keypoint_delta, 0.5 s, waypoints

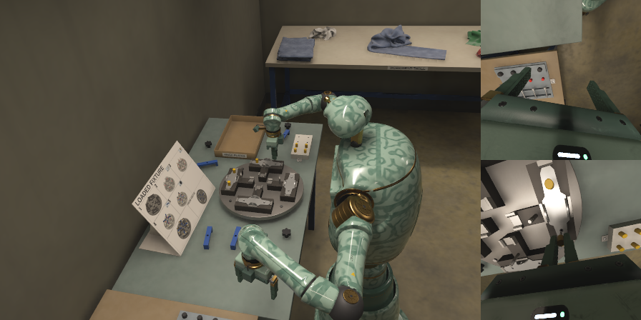R 54 1181 1561, 1 100 0, 24 0 97, 13. L -48 1081 774, 0 100 0, 83 0 -56, 110. Base. Camera 2126, -6 61 79, 100 9 0

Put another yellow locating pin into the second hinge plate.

R502515502502500511496500486 B500501500
